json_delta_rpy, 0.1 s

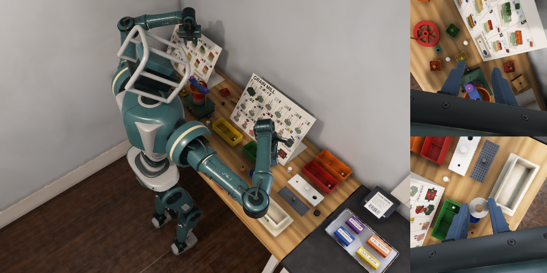R 347 -405 269, 21 -28 -94, -79 -61 0, 30. L 483 358 362, 19 24 -95, 78 -62 0, 43. Base. Camera -333 -783 1371, 38 47 -79, 78 -63 0

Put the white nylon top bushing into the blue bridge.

{"right": {"position": {"x": 3.8, "y": 26.2, "z": 1.6}, "rotation": {"roll": 0.1, "pitch": 0.2, "yaw": 5.8}, "grip": 0.00}}
